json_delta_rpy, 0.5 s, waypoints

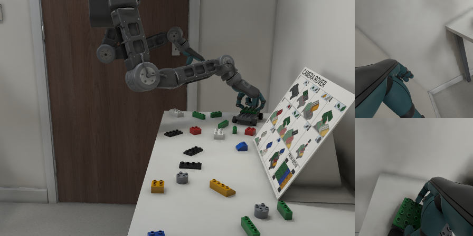R 552 -147 43, 15 22 -97, 87 -50 2, 35, tips 15 13 113, 15 81 114, 6 44 66, -10 42 59. L 361 232 120, 1 0 -100, -100 0 -1, 96, tips 15 12 123, 21 -106 124, 4 -106 125, -13 -107 122. Base. Camera 158 -1616 449, 6 96 -29, 100 -6 1

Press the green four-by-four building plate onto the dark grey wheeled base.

{"right": {"position": {"x": 0.7, "y": -0.2, "z": 3.8}, "grip": 0.21, "thumb": {"thumb_x": 0.1, "thumb_y": 4.0, "thumb_z": 0.4}, "index": {"index_x": 0.3, "index_y": -3.6, "index_z": 0.2}, "middle": {"middle_x": 0.0, "middle_y": 0.0, "middle_z": 0.1}, "ring": {"ring_x": 0.0, "ring_y": 0.0, "ring_z": -0.4}}, "left": {"position": {"x": 0.1, "y": 0.2, "z": 0.2}}, "base": {"forward": -0.2, "left": 0.0, "turn_left": 0.0}}
